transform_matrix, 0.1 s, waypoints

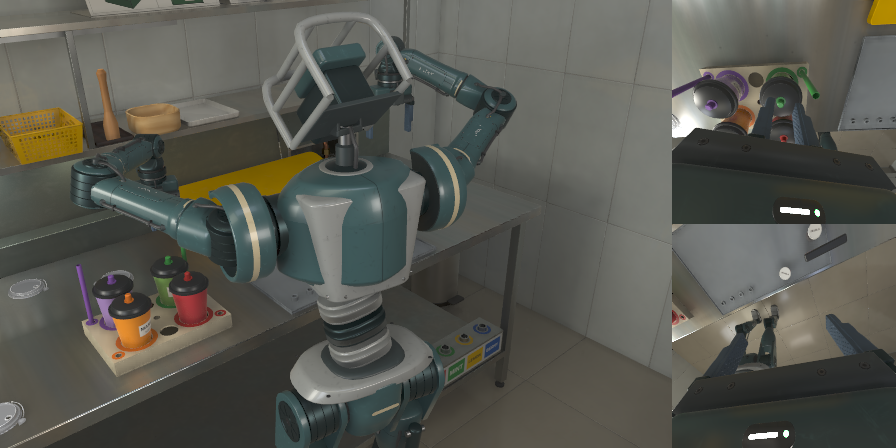R 401 -338 434, 0 0 -100, 0 -100 0, 110. L 543 262 245, 0 0 -100, -9 -100 0, 26. Base. Camera -909 519 902, 80 -42 -43, -48 -88 -2
right matrix: 1.000 0.000 0.000 0.401 0.000 -1.000 0.000 -0.338 0.000 0.000 -1.000 0.434; gripper: 0.110
left matrix: 0.996 -0.090 -0.002 0.543 -0.091 -0.996 -0.003 0.262 -0.002 0.003 -1.000 0.245; gripper: 0.026
base: 0.000 0.000 0.000

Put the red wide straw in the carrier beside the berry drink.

right matrix: 1.000 0.000 0.000 0.401 0.000 -1.000 0.001 -0.337 0.000 -0.001 -1.000 0.434
left matrix: 0.997 -0.082 0.006 0.545 -0.082 -0.997 -0.006 0.249 0.007 0.006 -1.000 0.243
